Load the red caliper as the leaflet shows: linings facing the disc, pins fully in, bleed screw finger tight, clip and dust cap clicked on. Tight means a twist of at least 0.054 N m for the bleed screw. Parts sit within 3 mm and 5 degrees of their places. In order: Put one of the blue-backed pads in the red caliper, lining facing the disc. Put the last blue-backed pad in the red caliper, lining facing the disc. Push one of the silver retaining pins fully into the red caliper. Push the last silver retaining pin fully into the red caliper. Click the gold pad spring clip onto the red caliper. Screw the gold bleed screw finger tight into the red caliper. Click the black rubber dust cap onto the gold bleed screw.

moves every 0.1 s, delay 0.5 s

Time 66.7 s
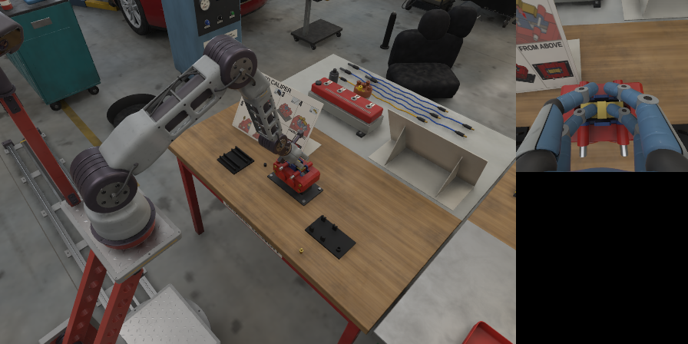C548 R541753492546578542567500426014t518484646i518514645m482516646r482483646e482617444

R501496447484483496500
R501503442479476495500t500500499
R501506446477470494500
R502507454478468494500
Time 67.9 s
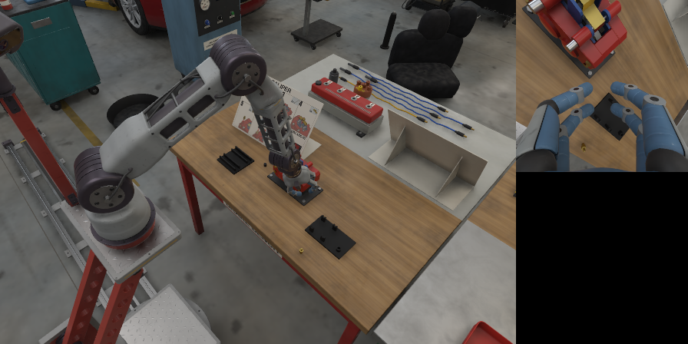C548 R542752451534591525592463509025t518480646i518520646m482521647r482479647e488607423

R501512464484468500500
R501517460485470502500
R501522454486472503500
R502525456488475504500
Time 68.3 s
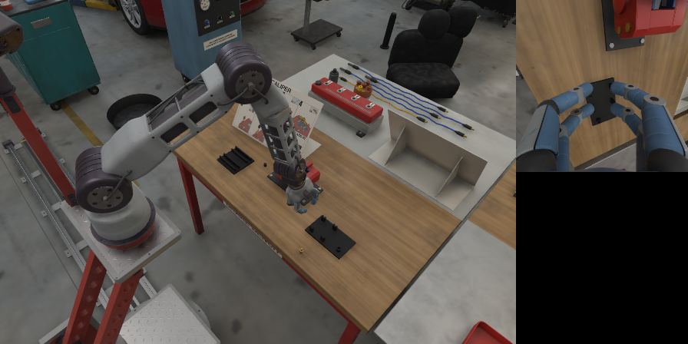C548 R543756437529594515571468563025t518480646i518520646m482521647r482479647e491608417

R502528465491480505500
R501525478494487505500
R501513490
hold
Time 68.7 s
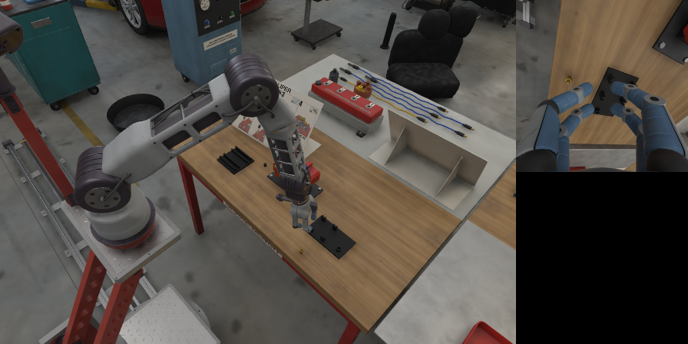C548 R543762420523597505533487593025t518480646i518520646m482521647r482479647e496612410

hold
hold
R501500500
R501500500500499500500
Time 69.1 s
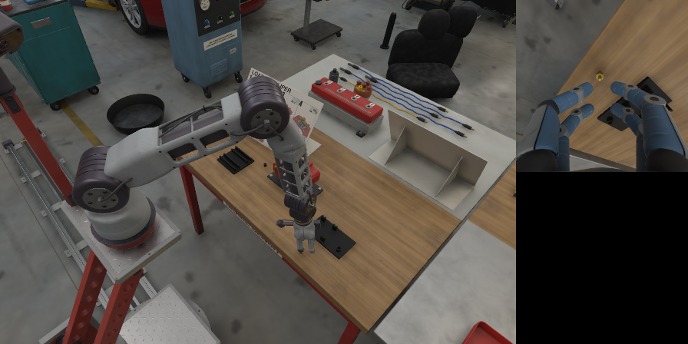C548 R543773406518598499509499600025t518480646i518520646m482521647r482479647e502621402

R500502500500494500500
R500503501500488500500
R500504502500486500500
R500503502500488500500
R500502501500490501500
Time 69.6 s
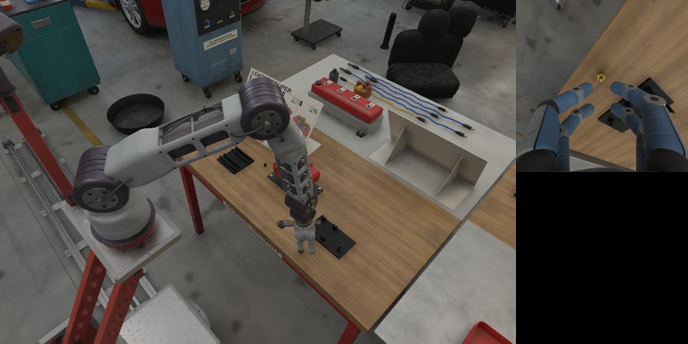C548 R543773406517598499509500600025t518480646i518520646m482521647r482479647e502622402

R500502501501491501500
R501502501501491501500
R500503500501491501500
R500503501501490501500
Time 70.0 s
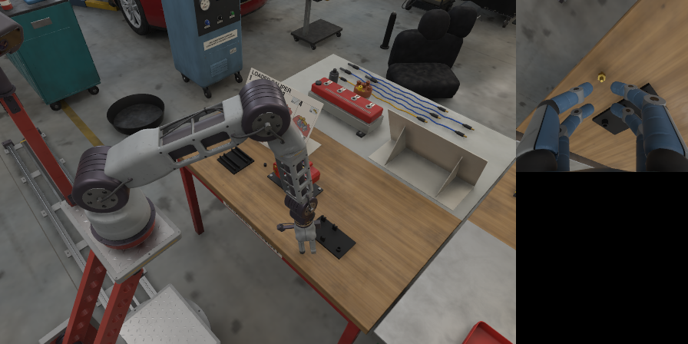C548 R543774407518598501495500600025t518480646i518520646m482521647r482479647e503623402

R500503501502489501500
R500504501502488501500
R500505501502486500500
R500513501502490499500
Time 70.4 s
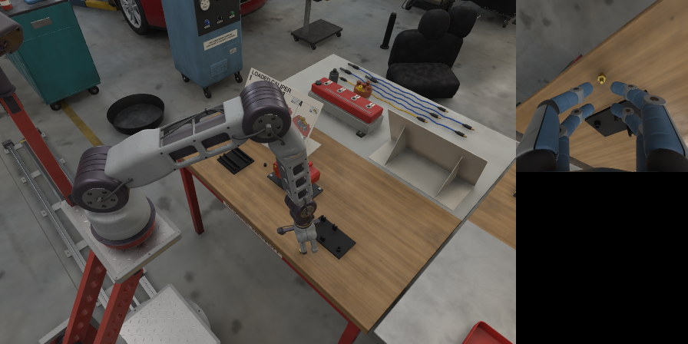C548 R543775407518598502481502598025t518480646i518520646m482521647r482479647e503624402

R500520501501496499500
R500516500
hold
hold
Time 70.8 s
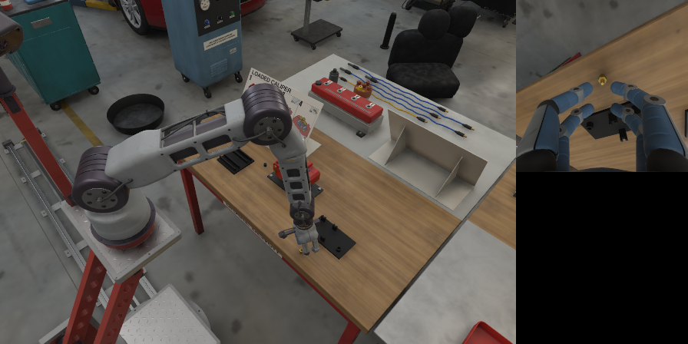C548 R543777407516599504466501594025t518480646i518520646m482521647r482479647e504625401

Ri500499500m500499500r500502500
Rt500504500i500496500m500495500r500505500
Rr500505500
Rt500504500i500496500m500495500r500506500
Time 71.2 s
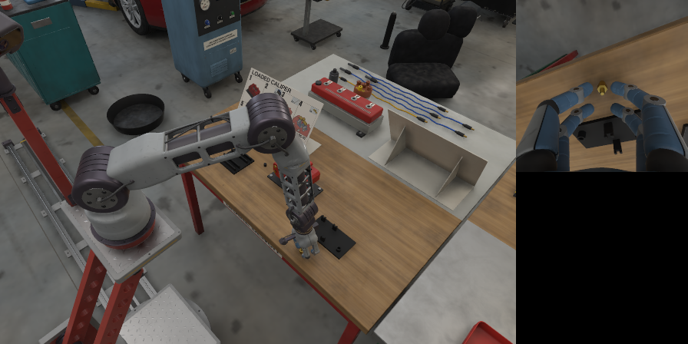C548 R543783408515599507458500591025t518480646i518520646m482521647r482479647e506631400

Rt500504500i500496500m500495500r500506500
Rt500504500i500496500m500495500r500506500
Rt500504500i500496500m500495500r500506500
Rt500504500i500495500m500495500r500506500
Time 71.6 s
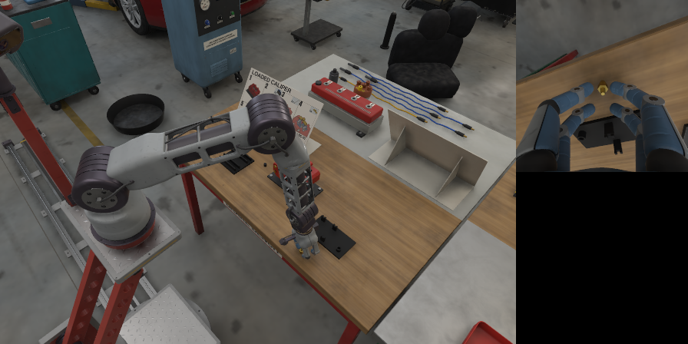C548 R543783408515599507458500591021t518482646i518518646m482518647r482482647e506631400

Rt500499500i500501500m500495500r500506500
Rm500495500
Rt500501499i500497499m500499499r500502499
Rt500507498i500489497m500492496r500509496
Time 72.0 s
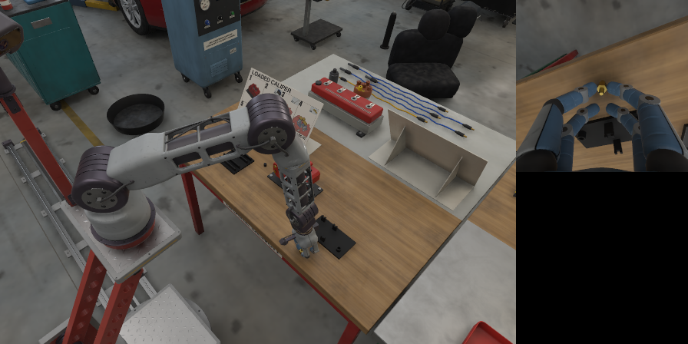C548 R543783408515599507458500591012t518487646i518514647m482513647r482489647e506631400

Rt500513495i500481493m500485492r500516491
R500499500t500516493i500478489m500480489r500521488
R499488501
R499474503501499499500r500519489
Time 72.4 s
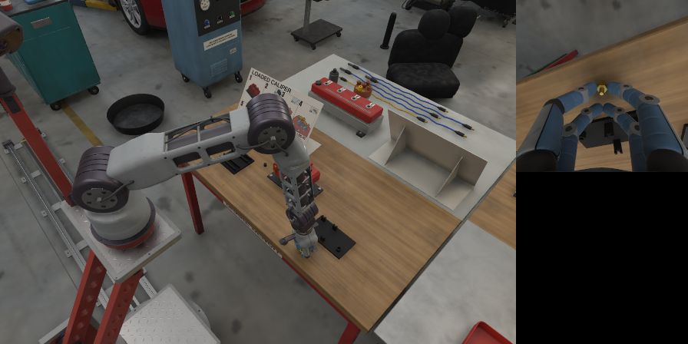C548 R543783408515599507458500591013t518486646i518515647m482508647r482494647e506631400

R497462513501494499500i500479490
R493457526502489499500
R490459540503484499500
R488465549503480500500
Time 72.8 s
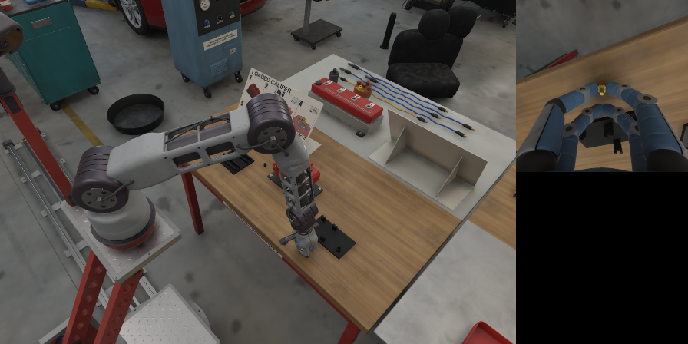C548 R543782408515599507458500591007t518489646i518512646m482507645r482496646e506631400

R487472555503477501500
R487476558503474501500
R487480559503471501500
R487483560502469501500
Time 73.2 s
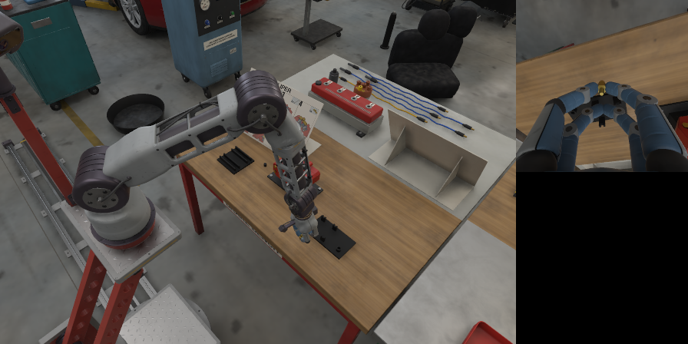C548 R541766416516598511448499585007t518489646i518512646m482507645r482496646e500618402

R486486561501469501500
R486487562499469501500
R486489562498470500500
R486492563498473499500
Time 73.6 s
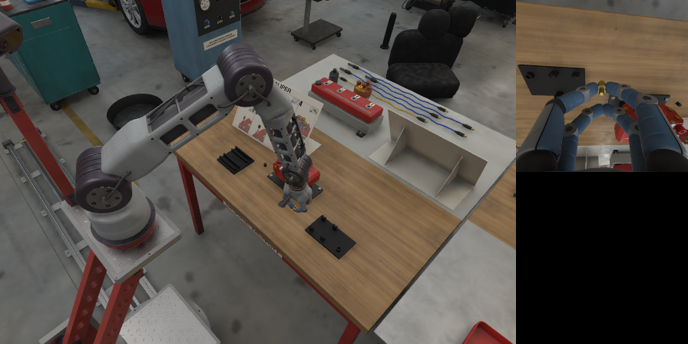C548 R535754440510597520421496561007t518489646i518512646m482507645r482496646e492608414

R486495563499476497500
R486499562499478497500
R487505552499483497500
R490511539500488498500
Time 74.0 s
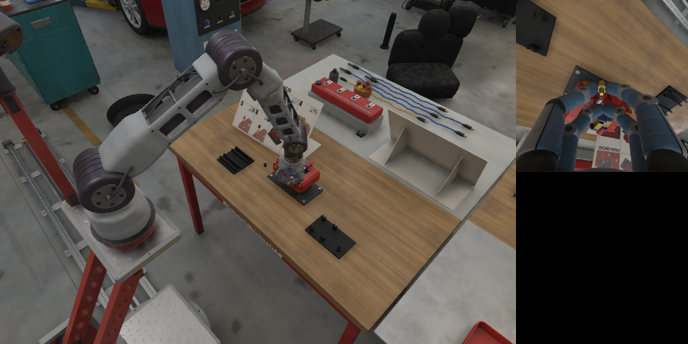C548 R528748467499598521402495519007t518489646i518512646m482507645r482496646e485607427

R495509521500494499500
hold
R500500500
hold
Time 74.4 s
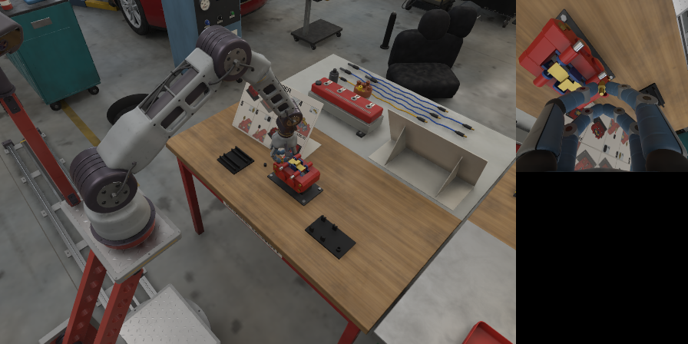C548 R522746493496598517401499484007t518489646i518512646m482507645r482496646e478611443

R500500500
R499501500
R498503500500500499500
R499505499500500498500
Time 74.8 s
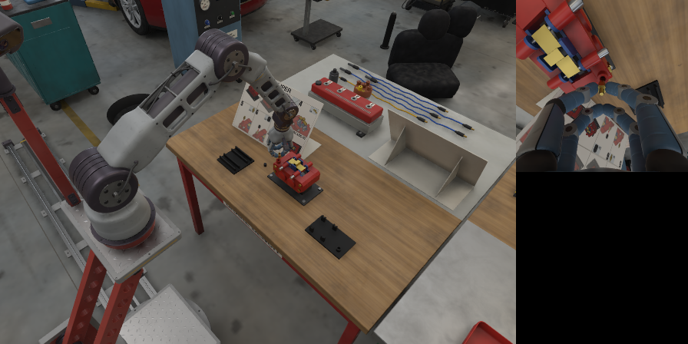C548 R520749501496599516403500476007t518489646i518512646m482507645r482496646e476616450

R500506500
R500506500
R500505500
R500504500
R500505500
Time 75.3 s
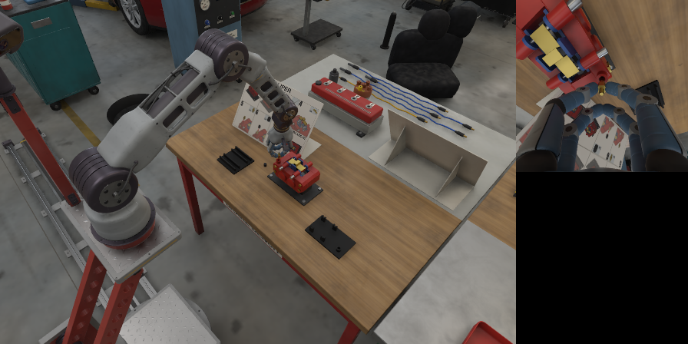C548 R520750501497599517403501477007t518489646i518512646m482507645r482496646e476616450

R500505500
R500505500
hold
R500500500
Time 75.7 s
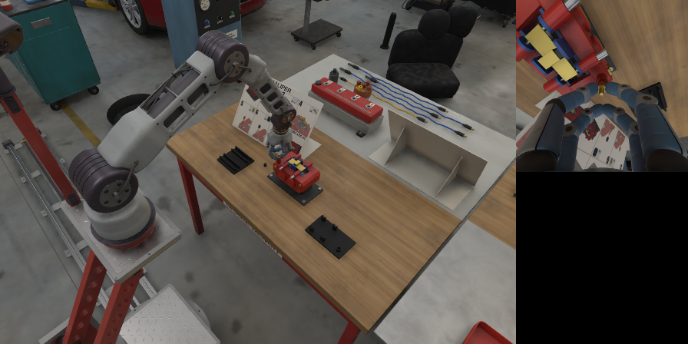C548 R520752501498599517403502477007t518489646i518512646m482507645r482496646e476618450

hold
hold
hold
hold
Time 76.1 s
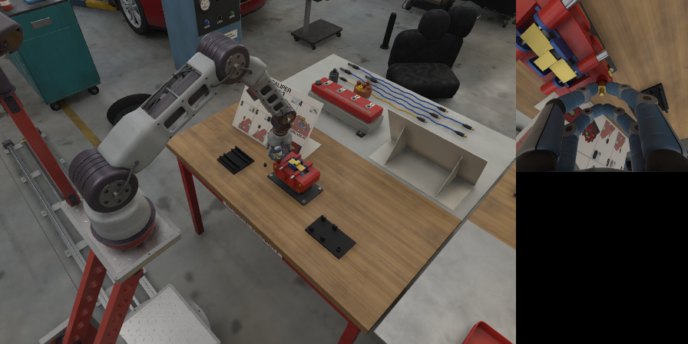C548 R520754501498599517403502477007t518489646i518512646m482507645r482496646e477619451

hold
R502500500500519500500
R505501500500539500500
R506501499500546500500
R506501498500545500500
R505501498500544500500
R504500497500543500500
R504501496500543500500
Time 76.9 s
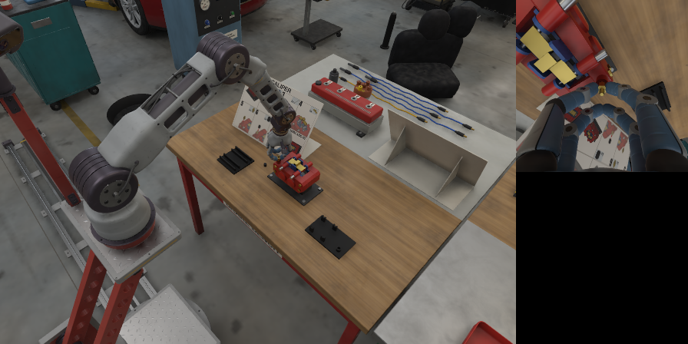C548 R520754501500599517401502487007t518489646i518512646m482507645r482496646e477619451

R504501496500543500500
R503501495499544500500
R502501494499546500500
R501501494500548500500
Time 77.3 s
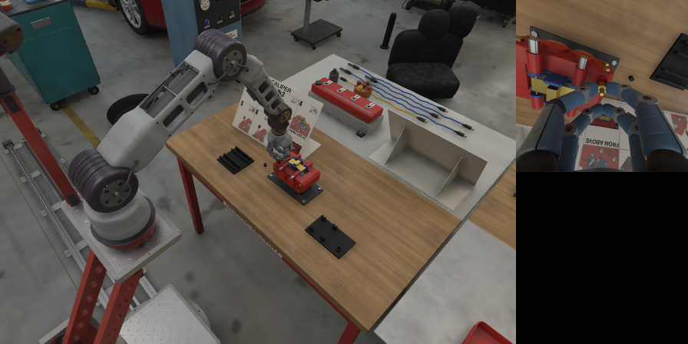C548 R523754500510599514414502552007t518489646i518512646m482507645r482496646e475618452

R500501493500551500500
R499501493499554500500
R497501493499557500500
R495501494500559499500
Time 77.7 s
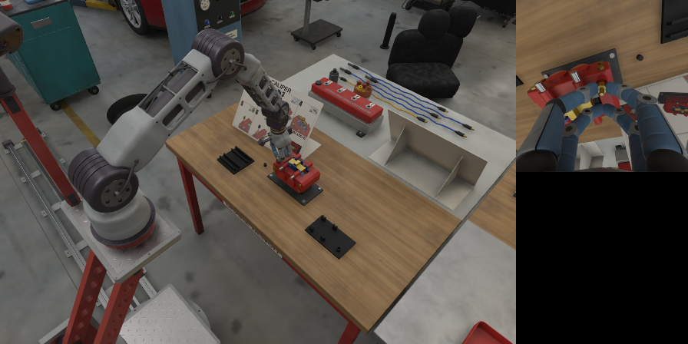C548 R524754498516599505462502593007t518489646i518512646m482507645r482496646e473618454

R494501495500560499500
R493501496499560500500
R493501498500560501500
R493501499500560500500
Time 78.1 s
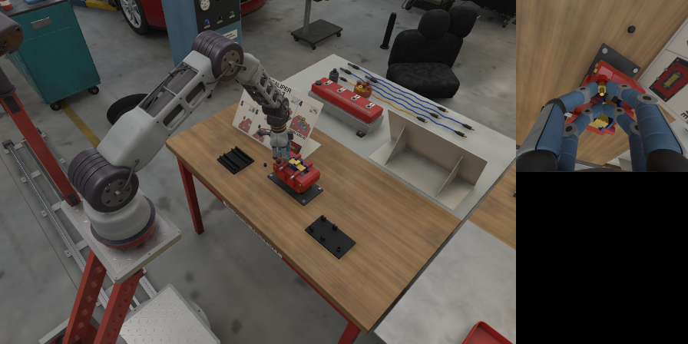C548 R525754495515599493536502593007t518489646i518512646m482507645r482496646e473621456

R493501501500560500500
R493501503500561500500
R494501504500561500500
R495501506500560501500
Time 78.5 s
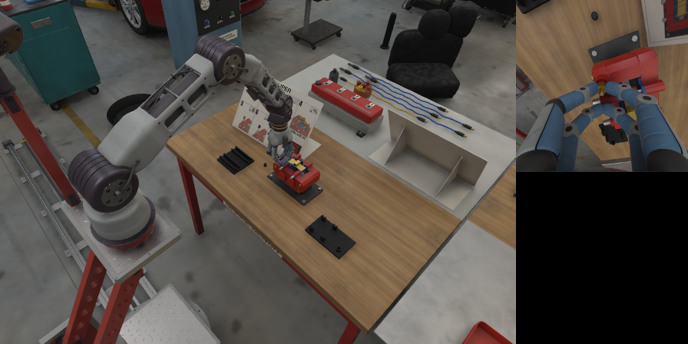C548 R522754493504599484595501532007t518489646i518512646m482507645r482496646e474624457

R497501506500560501500
R498501507500561500500
R500501507500561500500
R501501507500560500500t500511496i500485494m500486494r500514493
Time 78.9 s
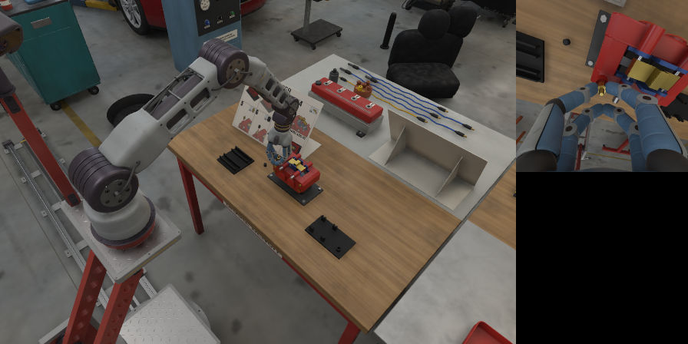C548 R518754493490599487584501446007t518489646i518512646m482507645r482496646e476625455

R503501507500560500500t500503499i500496499m500496499r500504499
R504501506500555500500t500499500i500501500m500501500r500499500
R503501503500534500500
Rt500499499r500500499
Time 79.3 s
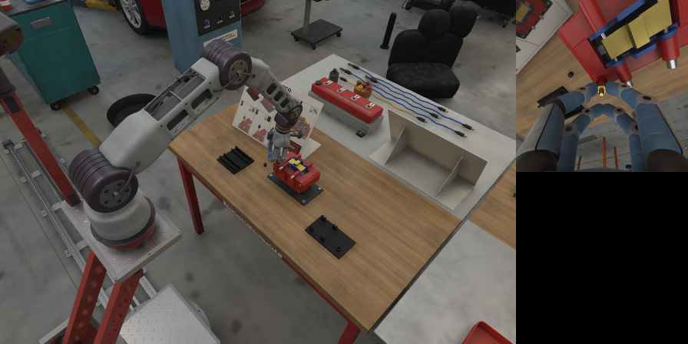C548 R516754496484599500511501401007t518488646i518512646m482507645r482496646e478624453

Ri500501499m500501499r500500499
Rt500497500i500503500m500503500r500497500
Rt500494500i500506500m500508500r500492500
Rm500508501r500489501
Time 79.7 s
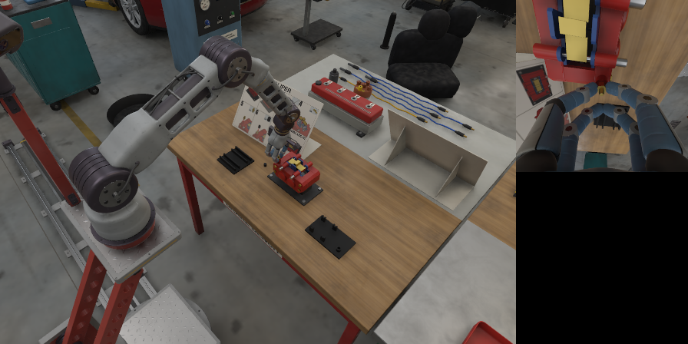C548 R517754500489599512432502427010t518487647i518513647m482508646r482495647e478621451

Rt500498500i500502500
R499499499500489501500t500501500
R497498497500467502500
R497499495500450502500m500501500r500499500
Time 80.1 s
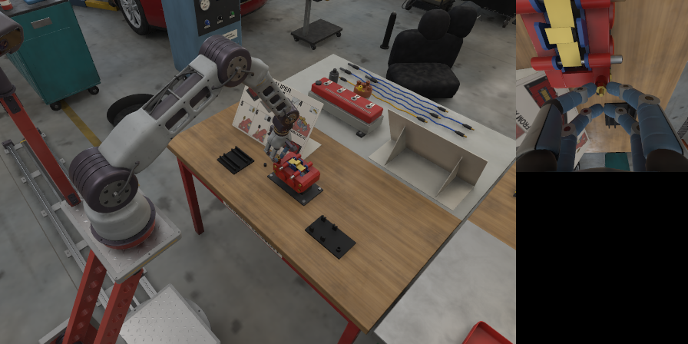C548 R518755500490599513425502434013t518485646i518514646m482510645r482494646e478621451

R497500494500444501500
R498500493500442500500
R500499493500442500500
R502500493500443500500
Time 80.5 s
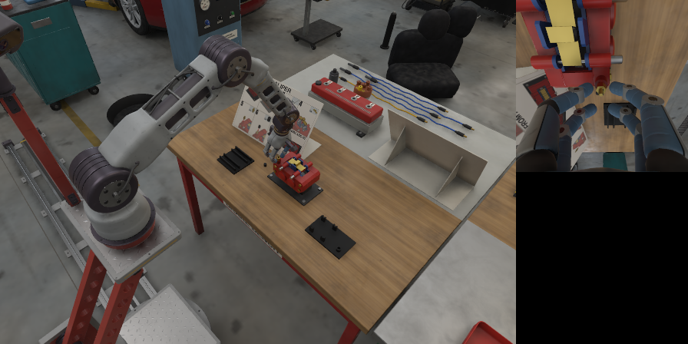C548 R517754500489599513429501430022t518481646i518518646m482517646r482483647e478621451

R503501494500443500500
R504500494500442500500
R506500495500442500500
R507500497500443500500
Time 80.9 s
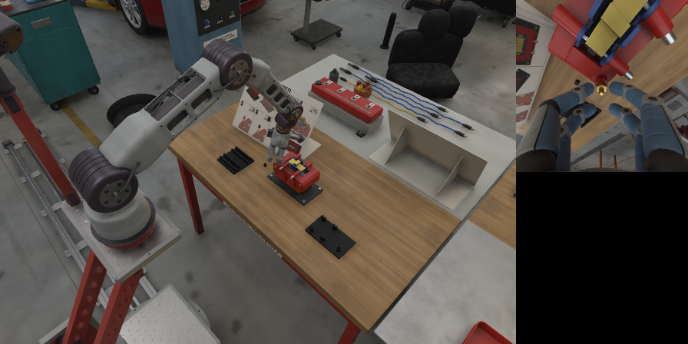C548 R516754497482598500500500400021t518482646i518518646m482518646r482482647e478624453

R507500498500443500500
R507500499500443500500
R507500501500443500500
R507500503500443500500
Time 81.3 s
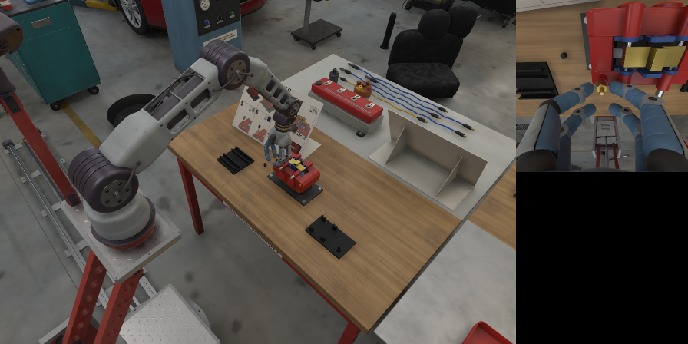C548 R518754493488598487576500435021t518482646i518518646m482518646r482482647e477626455

R506499505501442500500
R505500506501442500500
R504500506500443500500
R502500506500445500500
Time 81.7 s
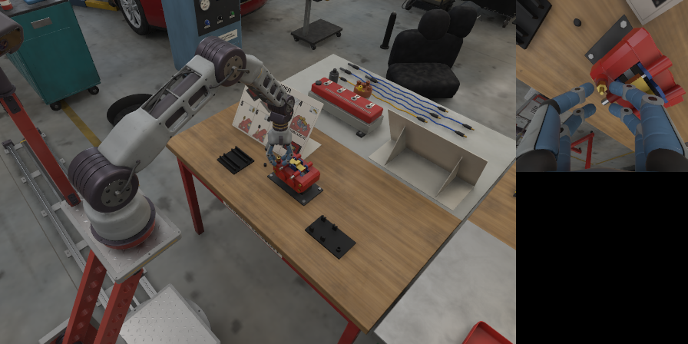C548 R521754492503598482599500515021t518482646i518518646m482518646r482482647e474624457

R501500507501449500500
R500500506501453500500
R499500505500456500500
R498500504500458500500
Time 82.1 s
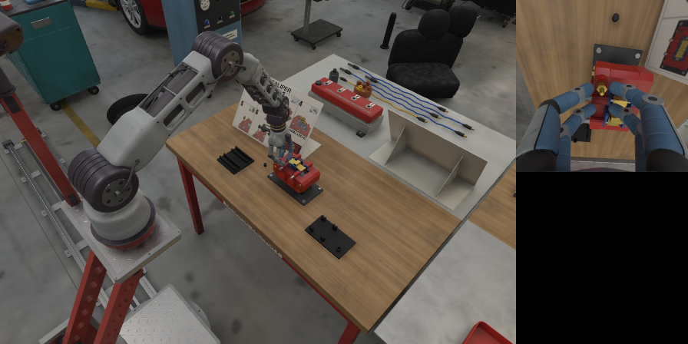C548 R524754494515598491553500585021t518482646i518518646m482518646r482482647e472620456

R498500505500459500500
R497499504500459500500
R496500504501458500500
R496500503501458500500t500502500i500498500m500498500r500503500
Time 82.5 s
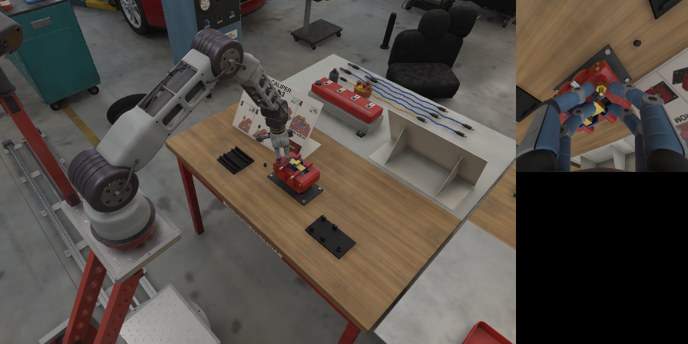C548 R525754498517598504480499598021t518482646i518518646m482518646r482482647e473618454

R495500502500457500500t500504500i500496500m500496500r500505499
R494500502500456500500i500496500m500496500r500505499
R496500501500468500500t500504500i500496500m500495500r500505500
R498500500500486500500t500504500i500496500m500495500r500504500
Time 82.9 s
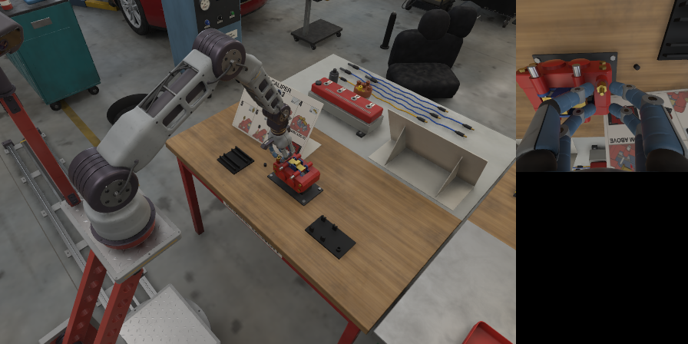C548 R523754500512598513427500568021t518482646i518518646m482518646r482482647e474617452

Rt500504500i500496500m500495500r500504500
Rt500499500i500501500m500495500r500505500
R500501500500501500500i500501500m500495500
R502501500500513500500m500495500r500504500
